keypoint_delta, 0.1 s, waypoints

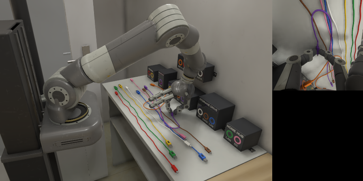R 192 615 942, -27 96 3, -96 -27 -1, 5, tips 0 -15 176, 30 124 157, 0 13 178, -30 124 157. Camera 648, 0 47 88, 100 0 0

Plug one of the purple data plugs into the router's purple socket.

R497500500506502501497500501t500500500i500500500m500500500
